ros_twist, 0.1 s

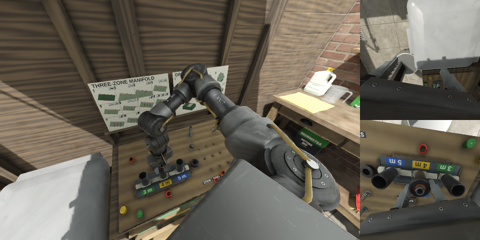R 407 -191 128, 0 0 -100, -2 100 0, 47. L 440 352 346, 0 0 -100, 80 -60 0, 110. Base. Camera 114 -56 692, 58 -51 -64, -66 -75 0

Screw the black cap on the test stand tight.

right_twist: {linear: {x: 0.000, y: 0.000, z: -0.003}, angular: {x: 0.00, y: 0.00, z: -1.94}}
right_gripper: {position: 0.037}
left_twist: {linear: {x: 0.000, y: 0.000, z: 0.000}, angular: {x: 0.00, y: 0.00, z: 0.00}}
left_gripper: {position: 0.110}
cmd_vel: {linear: {x: 0.000, y: 0.000}, angular: {z: 0.00}}
